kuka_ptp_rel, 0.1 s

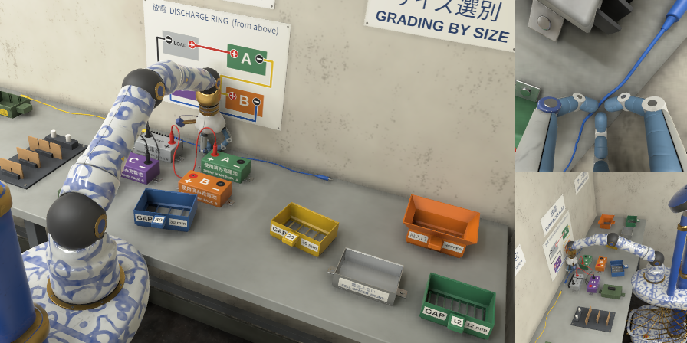R joints -8 57 -11 57 9 60 -2, 698 17 851, 13 0 -99, 99 1 13, 12, tips 0 -13 132, 12 7 133, -13 7 132. Torso joints 473. Base. Camera -572 -617 1690, 79 30 -54, 39 -92 6

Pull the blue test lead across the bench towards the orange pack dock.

GRIP(3.9)
SET_thumb({thumb_x 0.0, thumb_y 1.1, thumb_z -0.1})
SET_index({index_x -2.0, index_y -0.7, index_z 0.0})
SET_middle({middle_x 1.0, middle_y -0.5, middle_z 0.0})
